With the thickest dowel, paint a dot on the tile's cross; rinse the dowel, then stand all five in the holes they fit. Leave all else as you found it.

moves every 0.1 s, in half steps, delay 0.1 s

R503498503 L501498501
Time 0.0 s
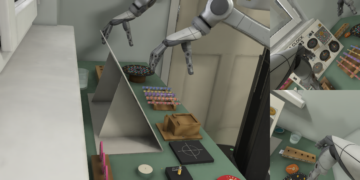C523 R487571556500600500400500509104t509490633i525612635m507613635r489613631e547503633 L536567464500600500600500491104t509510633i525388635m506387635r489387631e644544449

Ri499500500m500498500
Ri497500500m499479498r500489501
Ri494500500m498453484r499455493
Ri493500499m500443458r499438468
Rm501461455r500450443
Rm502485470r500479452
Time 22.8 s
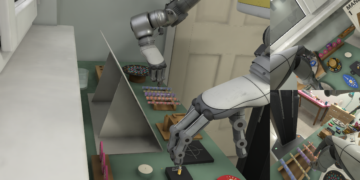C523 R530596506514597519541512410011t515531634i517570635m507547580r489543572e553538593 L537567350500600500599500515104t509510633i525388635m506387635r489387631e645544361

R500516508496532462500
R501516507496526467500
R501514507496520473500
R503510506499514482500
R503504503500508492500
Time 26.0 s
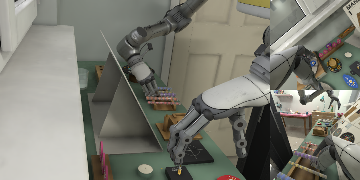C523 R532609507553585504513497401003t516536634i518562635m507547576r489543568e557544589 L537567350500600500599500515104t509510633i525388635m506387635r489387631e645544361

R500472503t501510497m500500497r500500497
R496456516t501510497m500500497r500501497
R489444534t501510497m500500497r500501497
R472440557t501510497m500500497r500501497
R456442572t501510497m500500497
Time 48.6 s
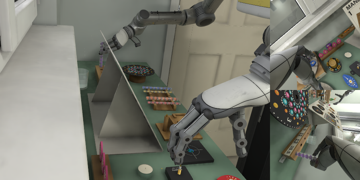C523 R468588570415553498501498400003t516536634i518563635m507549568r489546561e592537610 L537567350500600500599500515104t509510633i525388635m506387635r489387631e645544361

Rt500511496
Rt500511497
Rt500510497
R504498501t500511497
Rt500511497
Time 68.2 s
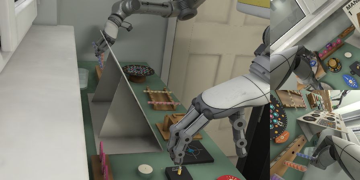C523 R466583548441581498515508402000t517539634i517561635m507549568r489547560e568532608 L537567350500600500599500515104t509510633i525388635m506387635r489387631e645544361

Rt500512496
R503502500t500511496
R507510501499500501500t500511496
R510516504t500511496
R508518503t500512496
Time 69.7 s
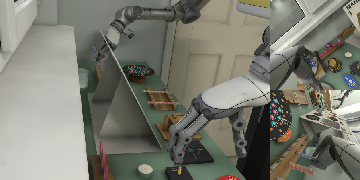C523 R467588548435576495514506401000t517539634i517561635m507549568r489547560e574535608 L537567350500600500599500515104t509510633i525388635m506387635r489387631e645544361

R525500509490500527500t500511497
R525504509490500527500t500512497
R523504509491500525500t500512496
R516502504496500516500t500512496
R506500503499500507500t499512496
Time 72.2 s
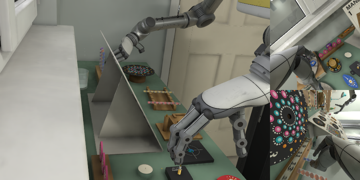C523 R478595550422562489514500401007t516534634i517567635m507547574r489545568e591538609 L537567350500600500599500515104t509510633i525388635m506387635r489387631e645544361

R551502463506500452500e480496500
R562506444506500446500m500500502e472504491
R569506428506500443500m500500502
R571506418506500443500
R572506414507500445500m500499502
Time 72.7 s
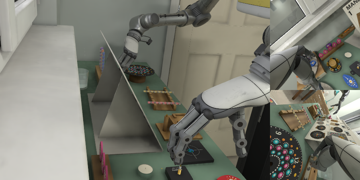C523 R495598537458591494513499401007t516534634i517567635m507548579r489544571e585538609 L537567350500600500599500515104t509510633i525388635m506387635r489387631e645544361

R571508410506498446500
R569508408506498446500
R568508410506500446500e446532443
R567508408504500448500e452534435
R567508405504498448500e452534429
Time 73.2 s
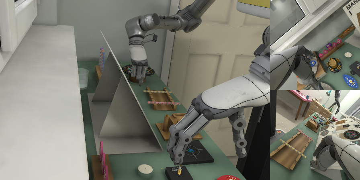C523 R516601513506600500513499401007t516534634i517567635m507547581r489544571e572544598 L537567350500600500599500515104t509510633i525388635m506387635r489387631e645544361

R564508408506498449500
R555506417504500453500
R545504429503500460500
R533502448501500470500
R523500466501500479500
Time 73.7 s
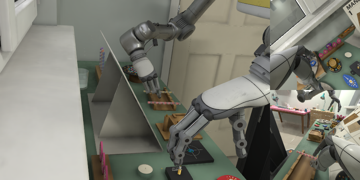C523 R532603492547588505513499401007t516534634i517567635m507547581r489544571e561552580 L537567350500600500599500515104t509510633i525388635m506387635r489387631e645544361

R511498486
hold
hold
R501500501
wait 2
R501508501
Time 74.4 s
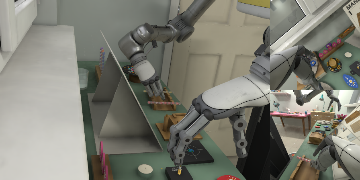C523 R534603488552585506513499401007t516534634i517567635m507547581r489544571e559553575 L537567350500600500599500515104t509510633i525388635m506387635r489387631e645544361

R503522503500502500500
R504528504
R501526504
R500520503t500503500i500496500
R501512501t501504500i500495500
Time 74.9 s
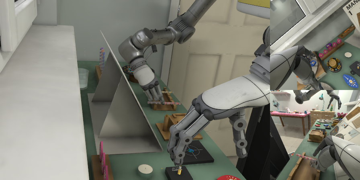C523 R534608489553585505512499401007t516534634i517567635m507547581r489544571e560554574 L537567350500600500599500515104t509510633i525388635m506387635r489387631e645544361

R501506501i500495500
Rt500503500i500495500
Rt501503500i501495500
Rt501503500
Rt500503499i501496498m500500499
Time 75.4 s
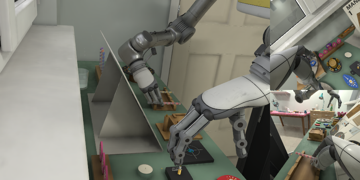C523 R534610489552585505512499401000t517538634i517561636m507547581r489544571e560554574 L537567350500600500599500515104t509510633i525388635m506387635r489387631e645544361

Rt500507498i501492497m500500497r500500498
Rt501511496i502489495m500500496r500500497
Rt501511496m500500496r500500497
Rt501511496i502489496m500500497r500500497
R501500504t501511497m500500497r500500497
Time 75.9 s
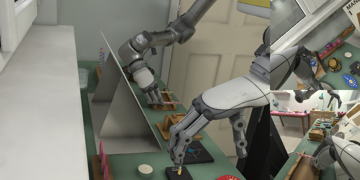C523 R534610489552585505512499401000t517539634i518559635m507547577r489544568e560554574 L537567350500600500599500515104t509510633i525388635m506387635r489387631e645544361

Rt501511497m500500497r500500497
hold
Rt501510497m500500497r500501497
hold
R501494501m500500497r500501497
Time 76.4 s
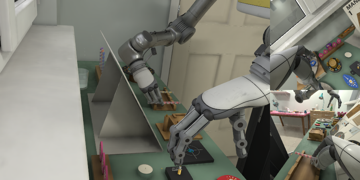C523 R534610489552585505512499401000t517540634i518560635m507547572r489545563e560554574 L537567350500600500599500515104t509510633i525388635m506387635r489387631e645544361

R503484503
R500470508499500504500m500501498r500501498
R493456521496498518500
R482450541496498533500
R465454566496496544500
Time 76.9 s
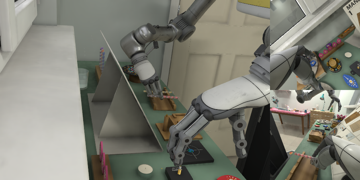C523 R533603492544590504513498401000t517539634i518559635m507548569r489546560e561552578 L537567350500600500599500515104t509510633i525388635m506387635r489387631e645544361

R446458582493494549500e530468572
R432460588493494552500
R423460585493496552500
R415460582494496551500
R412460576494494551500
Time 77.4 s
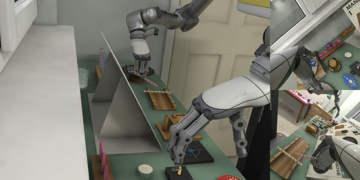C523 R513592513498600499517499402000t517539634i518559635m507548569r489546560e568543597 L537567350500600500599500515104t509510633i525388635m506387635r489387631e645544361

R409462571494494551500
R407466568496496552500
R402472563496496552500e517488520
R404480556494496548500
R407492545494498534500
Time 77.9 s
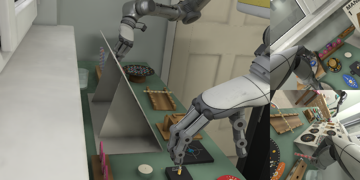C523 R485583531453588492522503402000t517539634i518559635m507548569r489546560e572535607 L537567350500600500599500515104t509510633i525388635m506387635r489387631e645544361

R416500532497500520500
R436506521500500508500
R458506511t503511497i501490497m500501499
R482504504
hold
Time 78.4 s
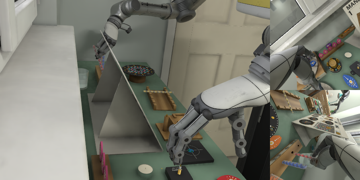C523 R467583537443581490522504403000t517540634i518560636m507549568r489546560e565534606 L537567350500600500599500515104t509510633i525388635m506387635r489387631e645544361

hold
hold
hold
hold
R501498499
R501498499
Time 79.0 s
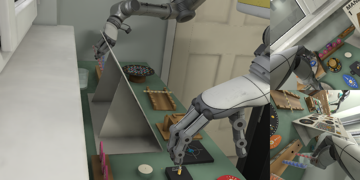C523 R467583537443581490522504403000t517540634i518560636m507549568r489546560e565534605 L537567350500600500599500515104t509510633i525388635m506387635r489387631e645544361

hold
hold
R506508503496502499500
R508516506492504497500
R507518504
R506514503
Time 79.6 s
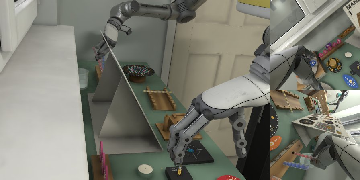C523 R467585538443582489521501402000t517540634i518560636m507549568r489546560e566535605 L537567350500600500599500515104t509510633i525388635m506387635r489387631e645544361

R503510500
R501506499
R499502499
R499500499
R501500499497500506500
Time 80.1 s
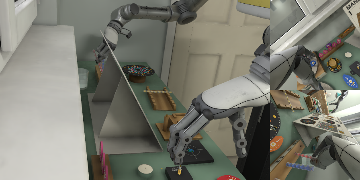C523 R467588537443582488520500402000t517540634i518560636m507549568r489546560e566536604 L537567350500600500599500515104t509510633i525388635m506387635r489387631e645544361

R507500501494500511500
R517498506494500520500
R524498507493500527500
R528498509490500530500
R528502509489500531500
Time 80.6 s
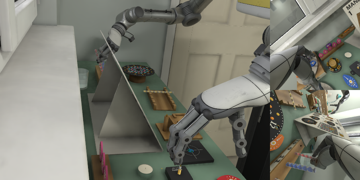C523 R470588538433573485520499402000t517540634i518560636m507549568r489546560e574538605 L537567350500600500599500515104t509510633i525388635m506387635r489387631e645544361

R527504510489500531500e562518497
R525504509491500528500
R517502506496500518500
hold
hold
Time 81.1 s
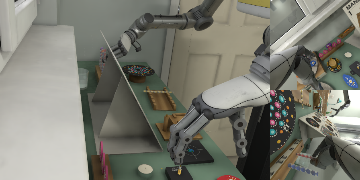C523 R475588540418553480521496402000t517540634i518560636m507549568r489546560e589542606 L537567350500600500599500515104t509510633i525388635m506387635r489387631e645544361

hold
R501508499
R503518500
R501524501
R501524501t502508497i501491497
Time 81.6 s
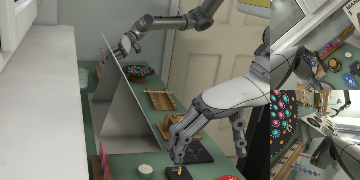C523 R475590540417553480521496402000t517540634i518560636m507549568r489546560e589542605 L537567350500600500599500515104t509510633i525388635m506387635r489387631e645544361

R501518499t501503499i500497499
R501512501t500499500i500501500
R501504501
Rt500499500i500501500
R503500500i500501500
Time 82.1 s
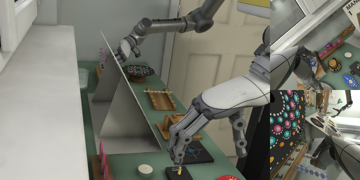C523 R475594540417553480521496402001t517538634i517562636m507549568r489546560e589544603 L537567350500600500599500515104t509510633i525388635m506387635r489387631e645544361

Rt500497500i500503500
Rt500496500i500504500
R504498501i499504500m500500502r500499502
R516496504t500499500m500498504r500499506
R525494506501500496500m500498508r500497507
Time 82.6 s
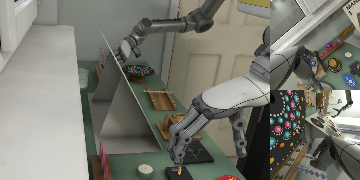C523 R475595540418553480521496402007t516534634i517565636m507549568r489546560e589544603 L537567350500600500599500515104t509510633i525388635m506387635r489387631e645544361

R527494504503502483500m500499504r500498507
R527496499506502469500m500500502r500499505
R535498490507500456500m500500502
R545500480509500446500r500501502
R557500472510500442500m500500502
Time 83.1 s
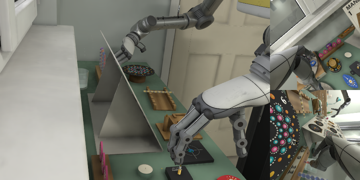C523 R483595540431570483520495402006t516535634i517567636m507547575r489543570e588539608 L537567350500600500599500515104t509510633i525388635m506387635r489387631e645544361

R565500466511500438500m500500502r500500501
R569500462510502436500m500500502
R574502458510502436500m500500502
R576504455510500436500m500500502e448504479
R578506453510500436500m500500502e448510470
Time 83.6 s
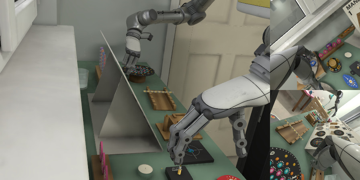C523 R503597531479597492515495401006t516535634i517567636m507547578r489543572e577536608 L537567350500600500599500515104t509510633i525388635m506387635r489387631e645544361

R578510453510500436500e448514465
R572512456510500436500e451518462
R565514461509500443500
R554516466507500453500
R542518475504500465500
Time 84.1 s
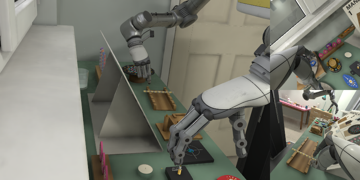C523 R524600520534594502512498401006t516535634i517567636m507547580r489543572e566540600 L537567350500600500599500515104t509510633i525388635m506387635r489387631e645544361

R528514483503500475500
R516508493
hold
hold
R500512500
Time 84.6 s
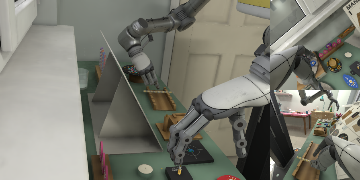C523 R532603516552585505512498401006t516535634i517567636m507547580r489543572e563543595 L537567350500600500599500515104t509510633i525388635m506387635r489387631e645544361

R499526501
R500528500
R500524500t500501500i500496499
R501518501t501504500i501493499
R501512501i501494500
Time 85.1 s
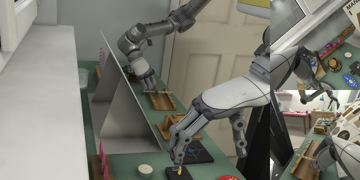C523 R531608516552585505512498401005t516535634i517566636m507547580r489543572e563544593 L537567350500600500599500515104t509510633i525388635m506387635r489387631e645544361

Rt501504500i501496500
Rt500504500i500495500
Rt500499500i500496500
R501500501t500503499i501495498m500500499r500500499
Rt501508497i502492496m500500497r500500497
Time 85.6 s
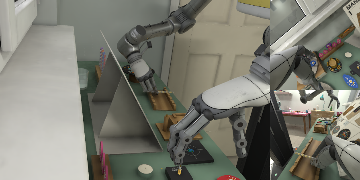C523 R531610516552586505512498401000t516538635i517559636m507547580r489543572e563545592 L537567350500600500599500515104t509510633i525388635m506387635r489387631e645544361

Rt501512496i502490496m500500496r500500497
Rt501512496m500500496r500500497
Rt501511497m500500497r500500497
R501492501t500510497m500500497r500500497
R501480501t501510497m500500497r500500497
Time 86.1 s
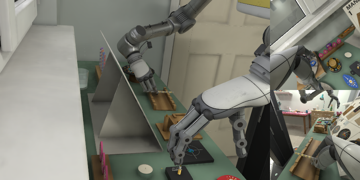C523 R531610516552586505512498401000t517540634i518558636m507547575r489543567e563545592 L537567350500600500599500515104t509510633i525388635m506387635r489387631e645544361

R493466507499498504500
R477452514499498513500t501510497m500500497r500501497
R455446525497498525500
R433448535496496538500t501510497m500500497r500501498
R418454539493494547500
